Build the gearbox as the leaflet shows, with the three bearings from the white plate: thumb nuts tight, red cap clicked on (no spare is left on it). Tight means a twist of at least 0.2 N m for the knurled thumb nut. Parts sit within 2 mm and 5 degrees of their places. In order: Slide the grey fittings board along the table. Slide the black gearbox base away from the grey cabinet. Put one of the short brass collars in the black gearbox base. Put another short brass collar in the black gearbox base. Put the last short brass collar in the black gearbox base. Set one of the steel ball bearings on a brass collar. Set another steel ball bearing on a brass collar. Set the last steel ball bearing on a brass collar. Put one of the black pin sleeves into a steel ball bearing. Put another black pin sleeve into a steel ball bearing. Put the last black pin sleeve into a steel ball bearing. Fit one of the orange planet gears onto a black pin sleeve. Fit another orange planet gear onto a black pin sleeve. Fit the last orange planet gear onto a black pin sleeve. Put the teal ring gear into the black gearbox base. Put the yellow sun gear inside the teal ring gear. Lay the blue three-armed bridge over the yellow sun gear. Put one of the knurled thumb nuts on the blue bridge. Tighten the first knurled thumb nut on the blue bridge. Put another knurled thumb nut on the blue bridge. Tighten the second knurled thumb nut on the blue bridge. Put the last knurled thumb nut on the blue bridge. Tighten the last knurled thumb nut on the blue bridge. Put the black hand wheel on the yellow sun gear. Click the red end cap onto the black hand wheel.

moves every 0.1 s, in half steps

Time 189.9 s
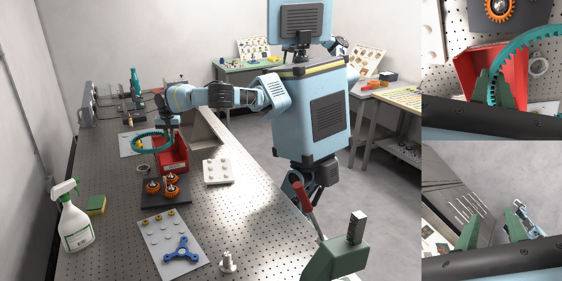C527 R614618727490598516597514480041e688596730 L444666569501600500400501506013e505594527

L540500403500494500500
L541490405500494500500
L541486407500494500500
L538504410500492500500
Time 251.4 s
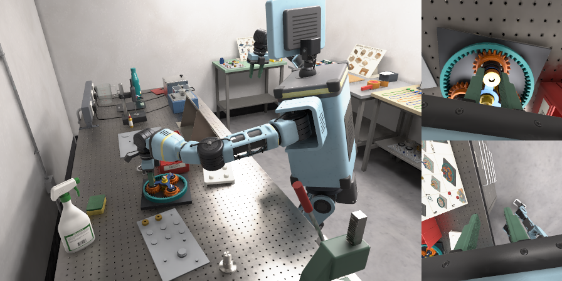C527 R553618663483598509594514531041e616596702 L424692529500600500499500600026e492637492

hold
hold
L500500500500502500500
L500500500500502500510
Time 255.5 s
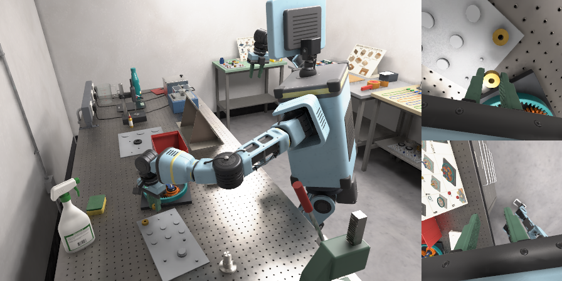C527 R553618663483598509594514531041e616596702 L432695492500600500418500557026e504637465

L484468582500438500500
L507468580500438500500
L531468576500440500500
L551476565500440500500
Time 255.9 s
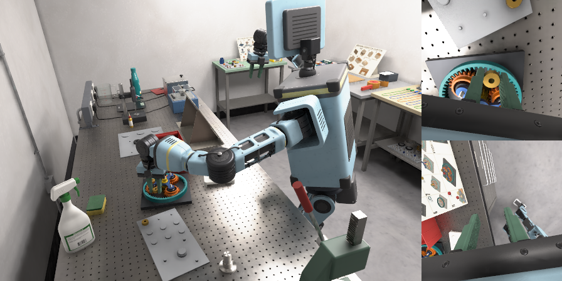C527 R553618663483598509594514531041e616596702 L433688510500600500401500514026e500637472

L562488555499440498500
L556496539499452498500
L544498527502466499500
L524500513502482499500
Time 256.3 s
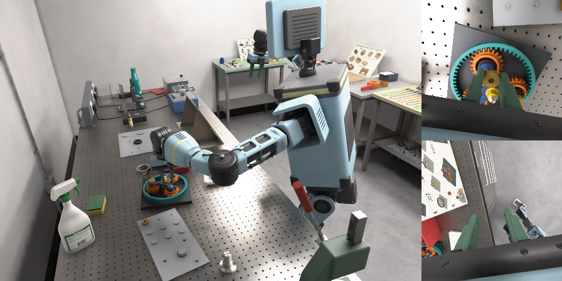C527 R553618663483598509594514531041e616596702 L445686519500600499403500478026e502638469

hold
hold
hold
L500500500
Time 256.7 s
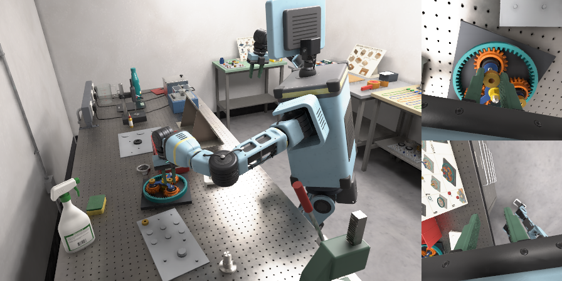C527 R553618663483598509594514531041e616596702 L446686520501600500403501475026e502638468

L500504500499500498500
L502510499
L502516499499500498500
L502516499
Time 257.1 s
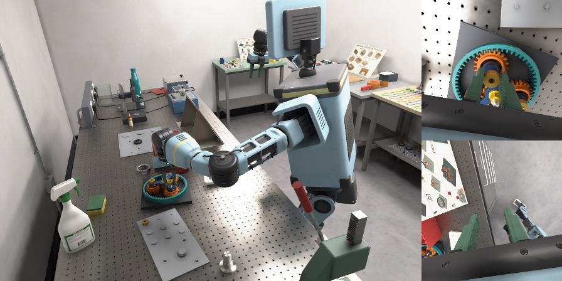C527 R553618663483598509594514531041e616596702 L446689520502600499403502475026e502639469

L500512500
L500512500
L497514499
hold
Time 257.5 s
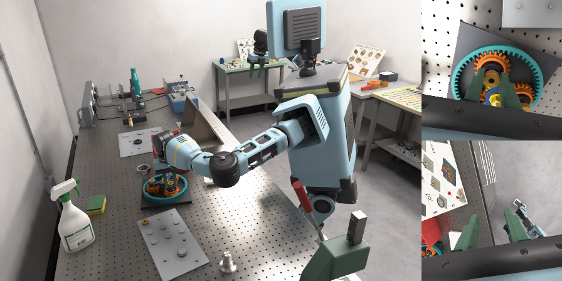C527 R553618663483598509594514531041e616596702 L446691520502600500403502475026e502640469

L497502499
hold
hold
L498500501
hold
hold
hold
L500500500
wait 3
L500500500500500500512
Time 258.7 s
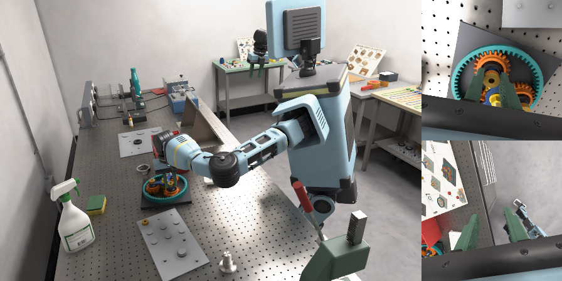C527 R553618663483598509594514531041e616596702 L446691520502600499403502475026e502640469

hold
hold
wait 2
L498498501501500502500
L497496503
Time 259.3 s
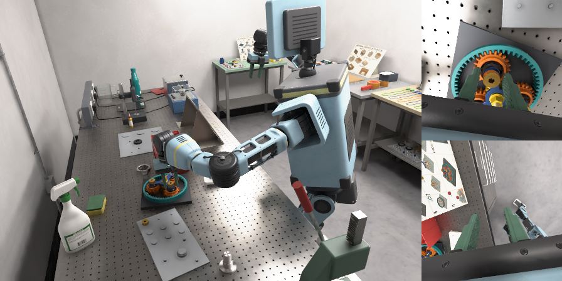C527 R553618663483598509594514531041e616596702 L446691520502600500403501475038e502639468

L499496503501500502500
hold
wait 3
L499500498
hold
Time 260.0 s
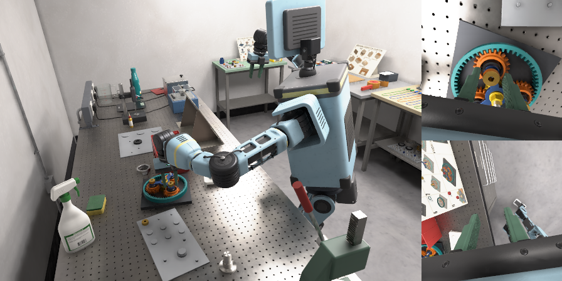C527 R553618663483598509594514531041e616596702 L446690520501600500403501475038e503639468

L499500498
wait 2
L500500500500498500495
L500502500500494500500
L502502499500484500500
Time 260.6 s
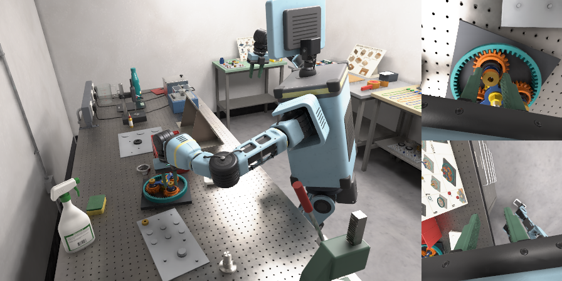C527 R553618663483598509594514531041e616596702 L446690520501600500404501473033e503639468

L502500499500452500500
L500500500500420500500
L500500500500406500500
L500500500499402498500
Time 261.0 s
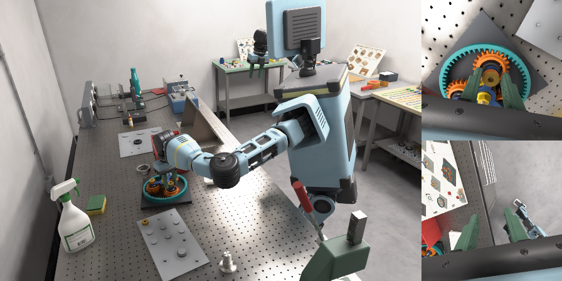C527 R553618663483598509594514531041e616596702 L446690520501600500429501429033e503640468

L500500500499402498500
L500502500500402500500
L500500500500402500500
L500500500500402500500
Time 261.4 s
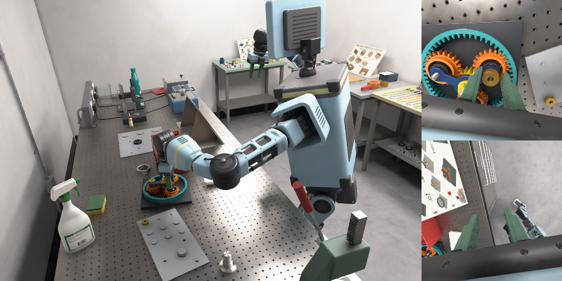C527 R553618663483598509594514531041e616596702 L446690520501600501496501400033e503641468

L500500500498404501500
L500500500499404498500
L500500500499402498500
L500500500499402498500
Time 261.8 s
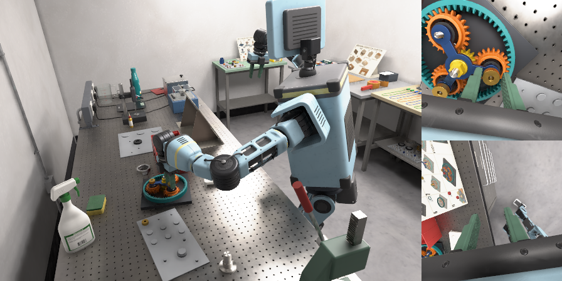C527 R553618663483598509594514531041e616596702 L446690520501600500565499424033e503643469

L500500500500402500500
L500500500498402501500
L500500500498402501500e498500501
L500500500500402500500
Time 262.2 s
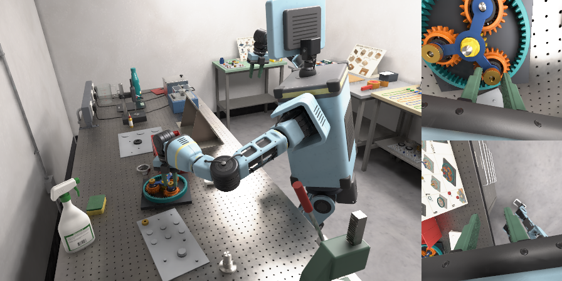C527 R553618663483598509594514531041e616596702 L446690520500600500599499488033e503644469

L500500500499402498500
L500500500499410498483
L500502500500450500500
L500500500500498500500
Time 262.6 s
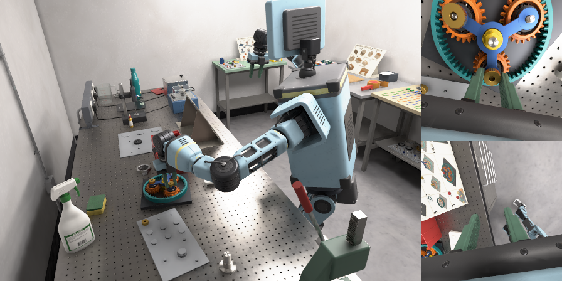C527 R553618663483598509594514531041e616596702 L446690520501600500589499545026e503645469

L497500499500550500500
L497500499501590502500
L497500499501606502500
L498500501500610500500
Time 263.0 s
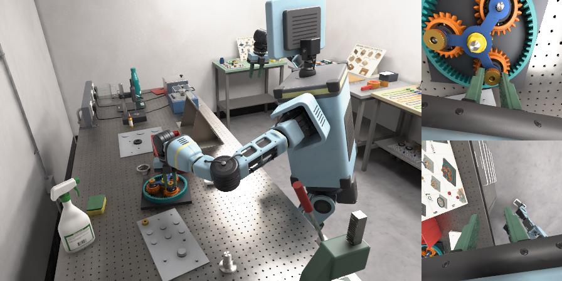C527 R553618663483598509594514531041e616596702 L446690520501600500600499491026e503644469

L500500500501608502500
L500500500503608501500
L500500500500608500500
L500500500500608500500
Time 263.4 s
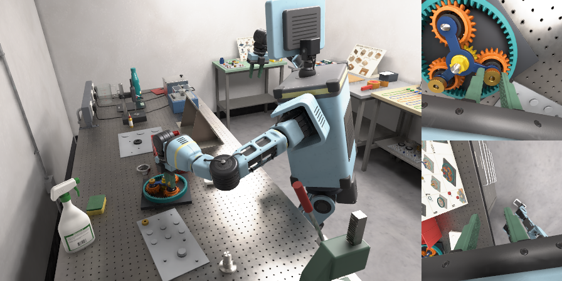C527 R553618663483598509594514531041e616596702 L446690520501600500561499421026e503643469

L502500499500608500500
L501500497501608502500
L501500497502610499500
L501500497502610499500
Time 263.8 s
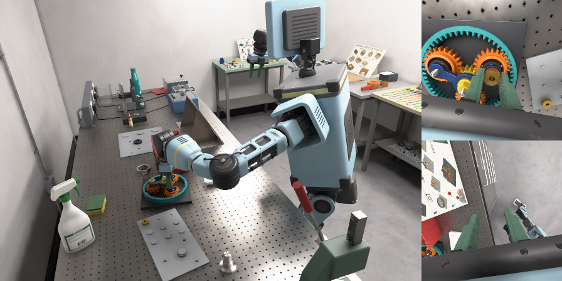C527 R553618663483598509594514531041e616596702 L446690520501600500483500401026e503642469

L501500497500608500500
L501500497500608500500
L501500496500608500500
L501500496500608500500
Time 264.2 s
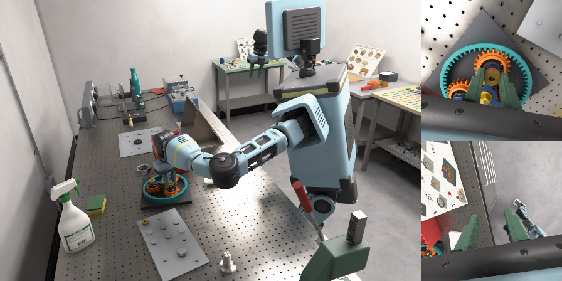C527 R553618663483598509594514531041e616596702 L446690521501600500416501445026e503641469

L501500496500608500500
L500500494500608500500
L500500494502608499500
L498500494500606500500
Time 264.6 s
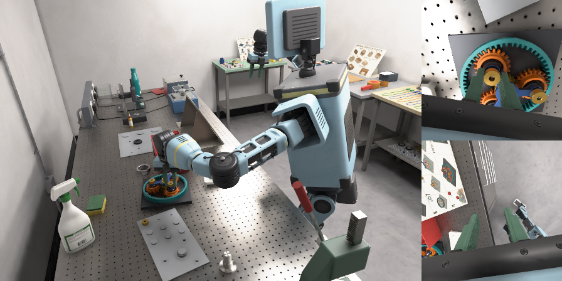C527 R553618663483598509594514531041e616596702 L446691521501600501403501524026e503640468

L498500494500606500500e499488498
L498500494501608502500
L496500495501608502500
L496500495501608502500
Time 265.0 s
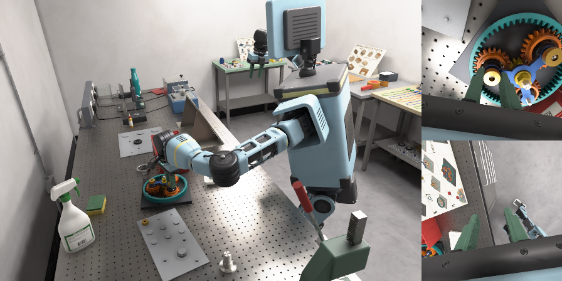C527 R553618663483598509594514531041e616596702 L447691520502600501451500587026e502638468

L496500495501608502500
L497500497501608502500
L497500497501608502500
L495500498501600502500
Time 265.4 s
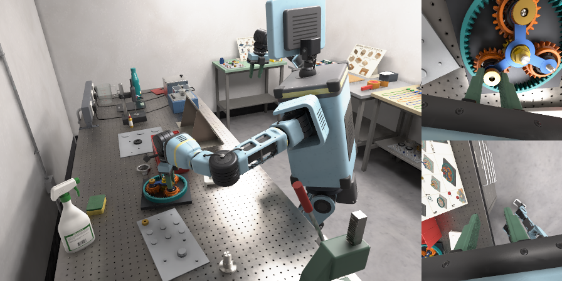C527 R553618663483598509594514531041e616596702 L447691520502600500531500595026e502638468

L495500498501562502500
L496500499501522502500
hold
hold
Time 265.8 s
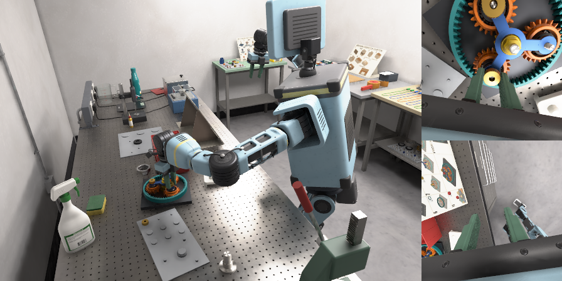C527 R553618663483598509594514531041e616596702 L447691520501600500556499583026e502637468

L500500500500500500500
hold
hold
hold
L497500499500492500510
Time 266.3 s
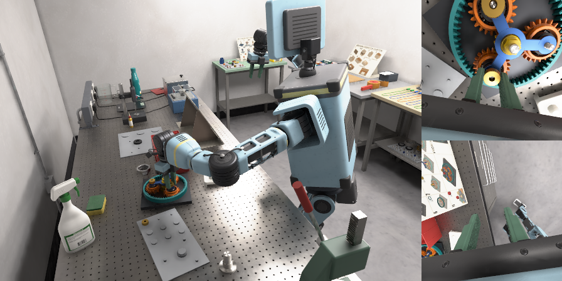C527 R553618663483598509594514531041e616596702 L447691520501600500556499583026e502637468

L496500499501480502507
L496498499501446502500
L500500500500410500500
L500500500499394498500
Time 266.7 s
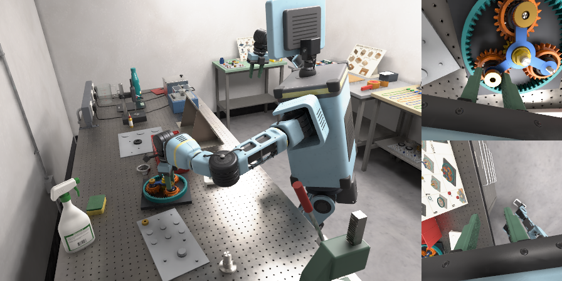C527 R553618663483598509594514531041e616596702 L446691520501600500510500600033e502638468

L500500500500392500500
L500500500500392500500
L500500500500392500500
L500500500500392500500
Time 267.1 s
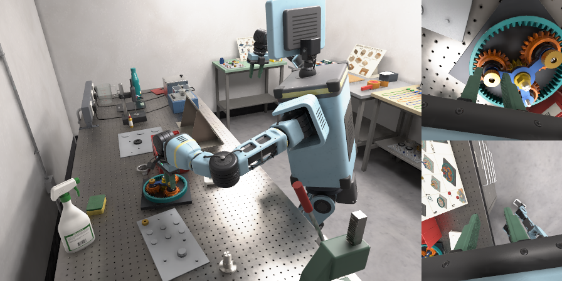C527 R553618663483598509594514531041e616596702 L446691520501600500434500575033e503639468

L500500500500392500500
L500500500500392500500
L500500500499392498500
L500500500499392498500
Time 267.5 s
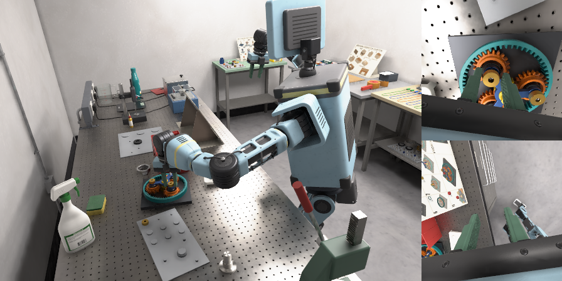C527 R553618663483598509594514531041e616596702 L446691520501600500400501503033e503640468

L500500500500392500500
L500500500500392500500
L500500500500392500500e500498500
L500500500498392501500
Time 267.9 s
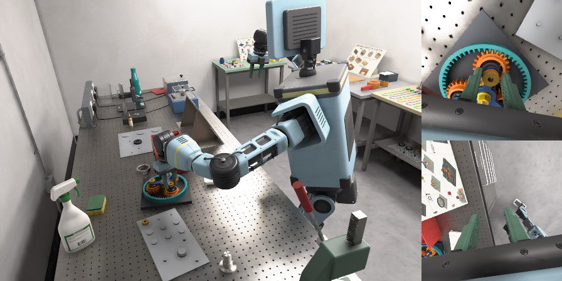C527 R553618663483598509594514531041e616596702 L446690520501600500430501429033e503641468

L500500500497392499500
L502502499499392498500
L500500500500392500500
L500500500500392500500
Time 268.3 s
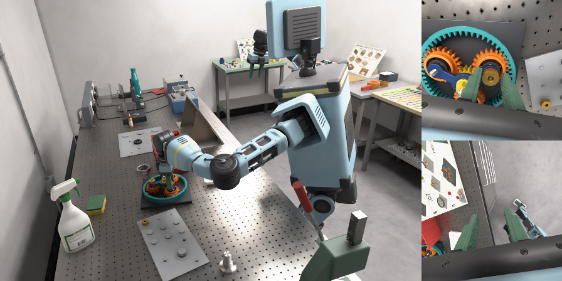C527 R553618663483598509594514531041e616596702 L446691520501600500505500400033e503642469

L500500500500392500500
L500500500500392500500
L500500500500392500500
L500500500499392498500
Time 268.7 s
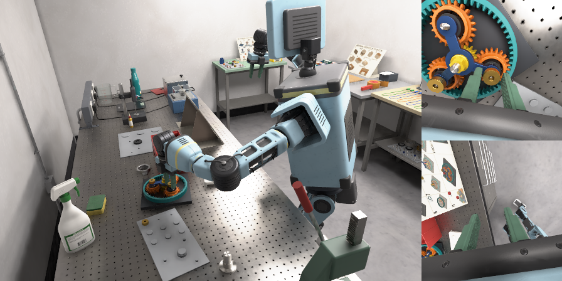C527 R553618663483598509594514531041e616596702 L446691520501600501576500435033e503643469

L500500500499392498500
L500500500499392498500
L500500500499392498500
L500500500497392499500e500502500
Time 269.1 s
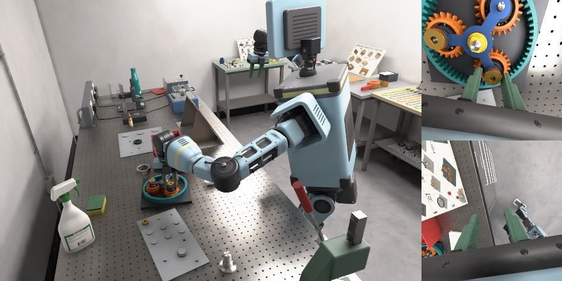C527 R553618663483598509594514531041e616596702 L446691520501600500599499512033e503645470

L500500500498402501483
L500500500500444500500
L500500500500494500500
L497500499500548500500
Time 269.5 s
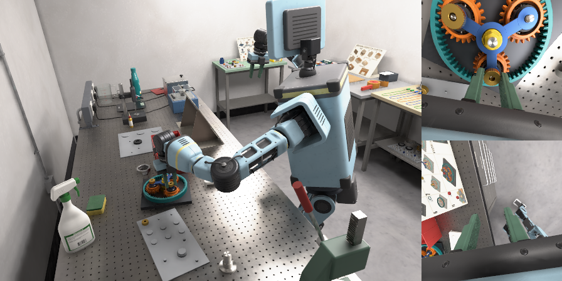C527 R553618663483598509594514531041e616596702 L446691520501600500592499538026e503645470

L497500499500590500500
L497500499501606502500
L497500499501610502500
L499500498500610500500
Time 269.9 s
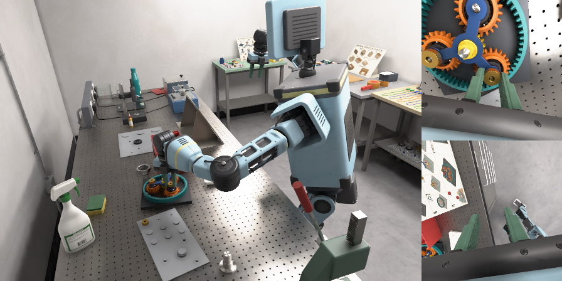C527 R553618663483598509594514531041e616596702 L446691520501600500592499461026e503644469

L500500500500608500500
L500500500503608501500
L500500500503608501500
L499500498501608502500
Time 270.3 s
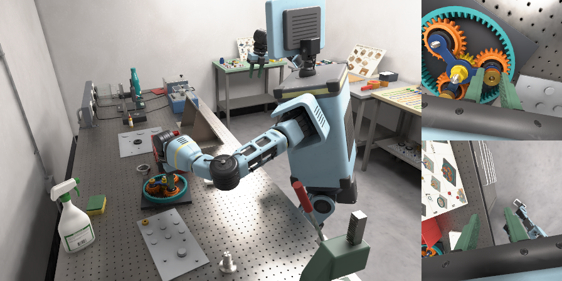C527 R553618663483598509594514531041e616596702 L446691520501600500534500406026e503643469

L501500497501608502500
L501500497500608500500
L501500497500608500500
L501500497500608500500
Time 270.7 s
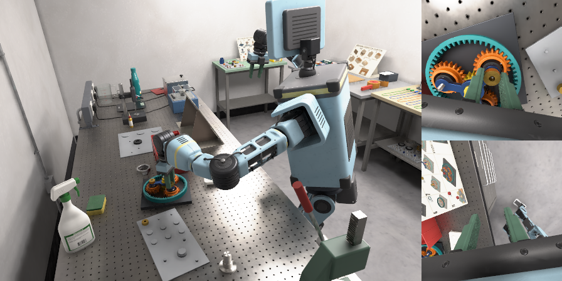C527 R553618663483598509594514531041e616596702 L446691520501600500455500411026e503642469

L501500496500608500500
L501500496500608500500
L501500496500608500500
L501500496500608500500
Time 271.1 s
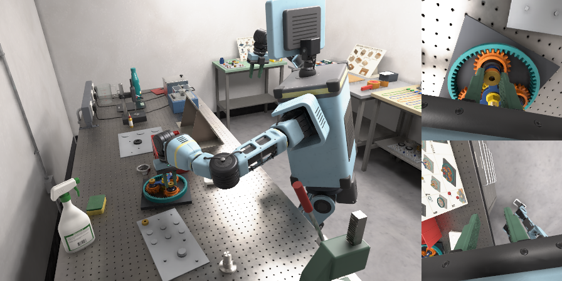C527 R553618663483598509594514531041e616596702 L446691521501600500404501473026e503641469

L501500496500608500500
L498500494500608500500
L498500494500608500500
L498500494500608500500
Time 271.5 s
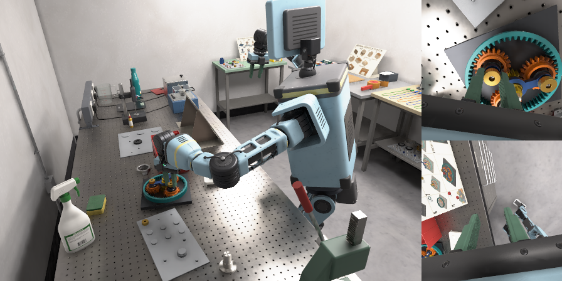C527 R553618663483598509594514531041e616596702 L446691520501600500415501552026e503640468

L498500494500608500500
L496500495500608500500
L496500495501608502500
L496500495501608502500
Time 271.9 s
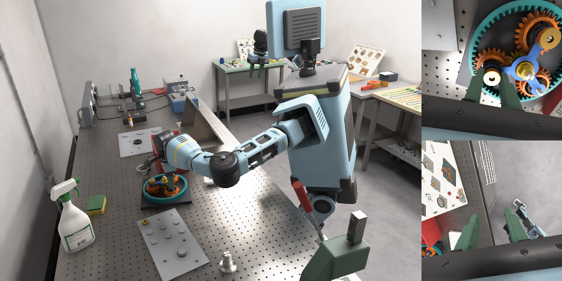C527 R553618663483598509594514531041e616596702 L447691520501600500480500598026e503639468

L497500497501606502500
L497500497501606502500
L497500497501600502500
L497500497501564502500
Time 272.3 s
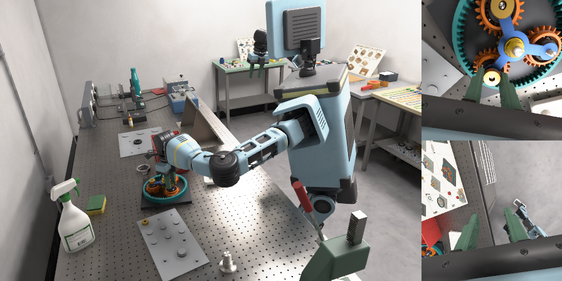C527 R553618663483598509594514531041e616596702 L447691520501600500552500585026e503638468

hold
hold
hold
L500500500500500500500
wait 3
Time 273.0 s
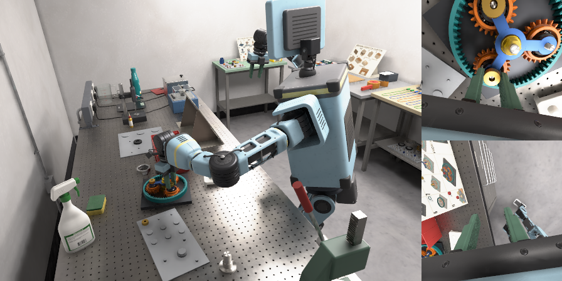C527 R553618663483598509594514531041e616596702 L447691520501600500556500583026e503638468

L497500499500494500510
L497500499500482500507
L497500499500446500500
L500500500500410500500
